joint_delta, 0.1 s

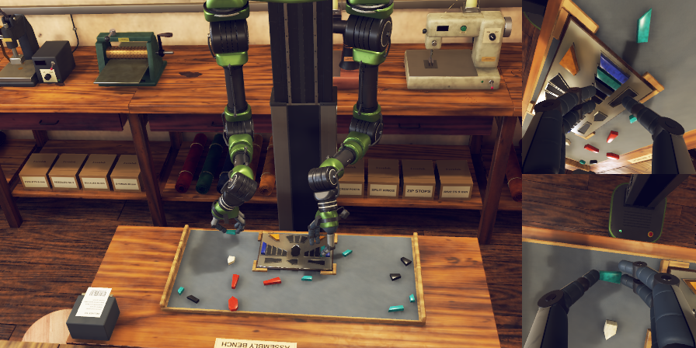R joints -9 -8 106 -39 -106 -106, 365 -239 919, -26 1 -97, -19 98 6, 27, tips 0 -22 145, 12 22 146, -12 23 147. L joints -25 -8 108 -25 -72 -116, 454 69 930, 6 -22 -97, 85 53 -7, 37, tips 0 27 146, 12 -27 147, -12 -26 147. Torso joints 764. Base. Camera 1913 122 2356, -78 -12 -61, -10 99 -7

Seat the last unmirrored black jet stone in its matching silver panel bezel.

R378493542492533400485t500502499i500501500m500496499 L558562463435361524501t500499500i500500500m500500500 B500500500
